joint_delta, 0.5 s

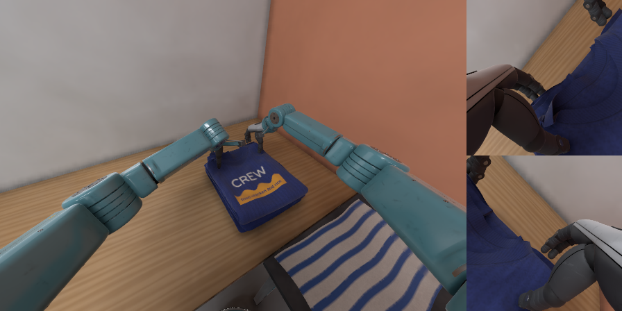R joints 79 23 -64 53 63 -55 3, 705 -182 893, 1 1 -100, 92 40 1, 70, tips 15 4 125, 21 89 125, 4 90 125. L joints 76 -1 -68 60 25 -79 64, 644 -10 892, 2 0 -100, -99 -13 -2, 70, tips 15 -4 124, 21 -90 125, 4 -89 126. Torso joints 273. Base. Head -8 42. Camera 164 -12 1335, 73 -10 -67, -14 -99 0

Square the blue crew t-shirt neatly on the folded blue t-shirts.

R506483502469504505485499t500500500i500500500m500499500 L506499497483507512494501t500501500i501500500m500500500 B500500500
